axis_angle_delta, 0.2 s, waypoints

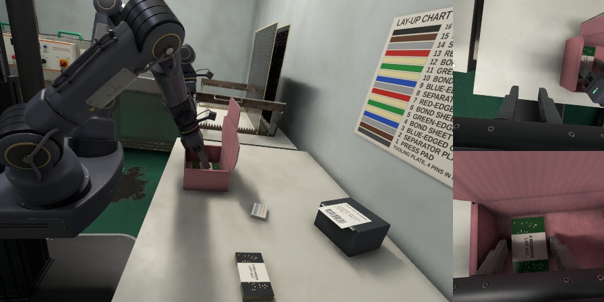R 462 35 34, 50 -1 -87, -2 -100 0, 65. L 407 230 152, 18 -18 -97, -1 -98 18, 30. Base. Camera 359 -726 392, 20 90 -37, 98 -16 14

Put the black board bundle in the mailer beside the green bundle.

right position: -0.2 -0.8 5.2; rotation: -0.03 0.03 1.00 1.5; gripper: 8.4
left position: -0.1 0.0 0.1; rotation: 0.92 -0.40 0.05 0.1
base: 0.0 0.0 0.0
